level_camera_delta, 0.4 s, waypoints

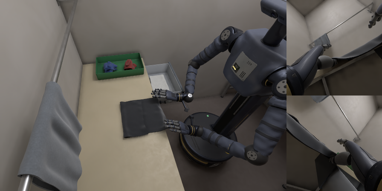R 106 844 664, -85 53 4, -53 -84 -10, 76, tips 19 42 123, 24 130 110, 4 136 116, -15 131 110, -34 116 93. L 147 842 450, -95 30 -3, 30 95 6, 63, tips 17 -55 118, 24 -130 111, 4 -136 116, -15 -131 110, -34 -117 93. Base. Camera 1636, 0 76 65, 100 0 0

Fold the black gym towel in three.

R500500500500500500492t502508498i500500500m500500500r500500500l500501499 L500500500500500500502t499501501i500500500m500500500r500500500 B500500500
